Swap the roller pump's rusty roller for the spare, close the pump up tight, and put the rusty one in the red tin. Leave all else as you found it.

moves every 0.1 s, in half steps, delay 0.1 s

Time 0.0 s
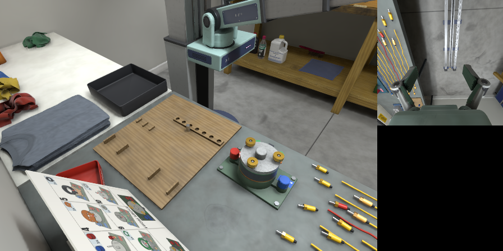C543 R656576370500600500568500573096e643527389

hold
R492500499500508500500
R480502496500518500493
R456504490500542500500
R431508483500566500487
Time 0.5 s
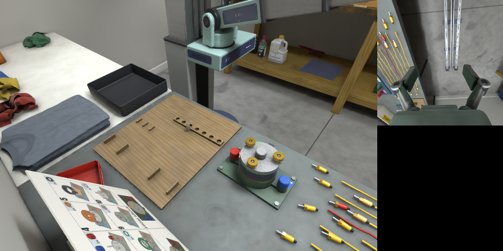C543 R654576369500600500572500569096e642527389

R406512476500590500500
R392514473500606500494
R382514470500614500500
R382514470500616500494
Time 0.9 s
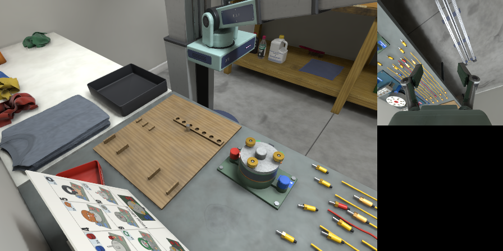C543 R639578365500600500597500524078e629529387

R380514470500618500500
R380516470500618500495
R380520470500618500500
R380522470500616500495
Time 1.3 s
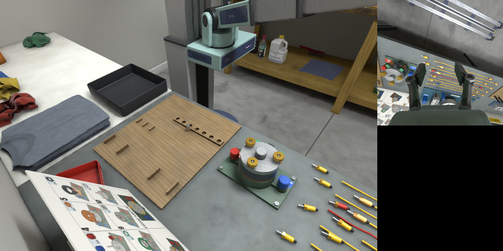C543 R619581360501600500591500458066e611531383

R380524470499616502500
R380526470499618502494
R379528471500618500500
R379530471500618500495
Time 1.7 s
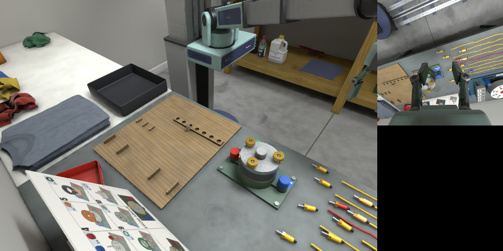C543 R598585355500600500544500410055e593535379

R380532470500616500500
R382536470500616500495
R382538470500618500500
R379542471500618500496
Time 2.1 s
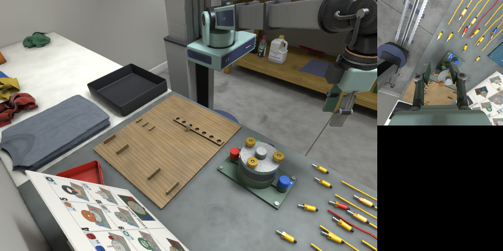C543 R578590350501600500478500402044e575540374

R384542471502614501500
R390540472501608503500
R410534476499588502500
R433526484499566502500
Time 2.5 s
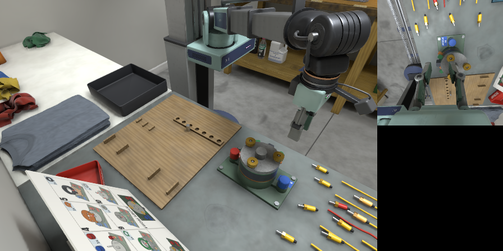C543 R557598345500600500419500441040e555547369

R460516491500540500500
R482508496500520500500
hold
R498500499
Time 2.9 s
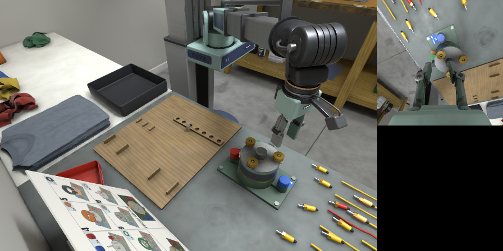C543 R552600344500600500410500456040e550549368

hold
hold
R501514498
R501534498
R501562494
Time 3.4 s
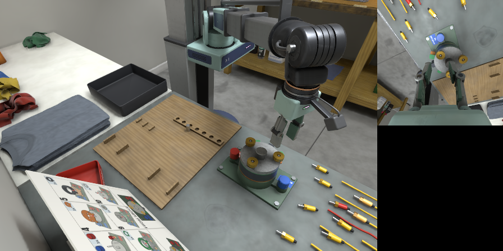C543 R552601344500600500410500456040e550549368

R499578493
R500572496
R499552497
R500528500
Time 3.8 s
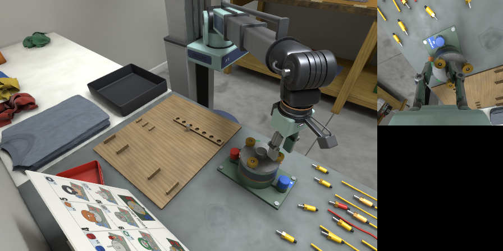C543 R552613343500600500410500456040e550559367

R500514500
hold
hold
R500500500500500500478
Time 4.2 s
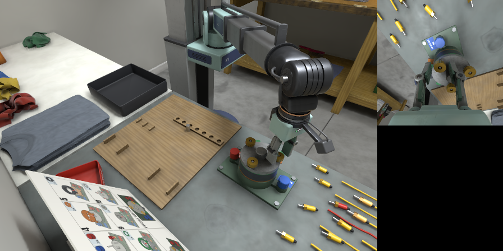C543 R552615343500600500410500456040e550562367

hold
hold
hold
hold
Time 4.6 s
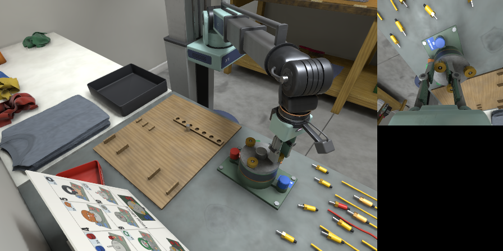C543 R552615343500600500410500456027e550562367

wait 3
R500500500500454500500
R500500500500408500500
R500500500500370500500
R500500500500358500500
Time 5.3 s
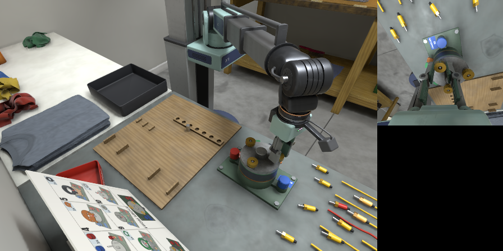C543 R552615343500600500421500439027e550562367

R500500500500356500500
R498500499500356500500
R499500497500356500500
R499500497500356500500
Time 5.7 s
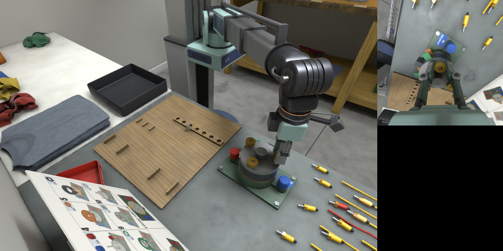C543 R552615343500600500491500400027e550562367

R499500497500354500500
R499500497500354500500
R499500497500354500500
R499500497500356500500
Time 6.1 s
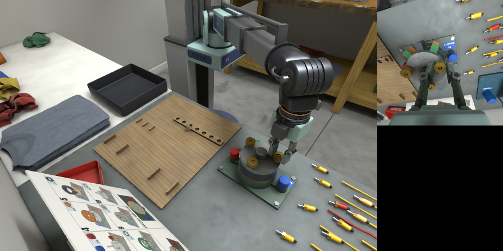C543 R552615343500600500568500426027e550562367

R499500497500356500500
R499500497500356500500
R499500497500356500500
R501500498500356500500
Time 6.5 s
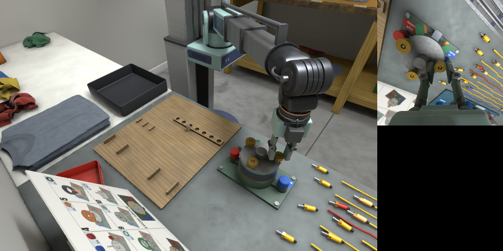C543 R552615343500600500600500501027e550562367

R501500498500356500500
R501500498500354500500
R501500498500354500500
R501500498500354500500
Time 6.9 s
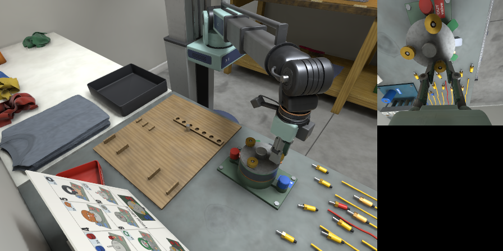C543 R552615343500600500567500574027e550562367

R501500498500356500500
R501500498500364500510
R501500498500402500508
R501500498500446500500
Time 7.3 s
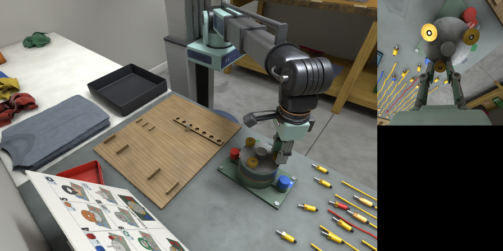C543 R552615343500600500491500600027e550562368

hold
R500498500
R500490500
R500482500500508500500
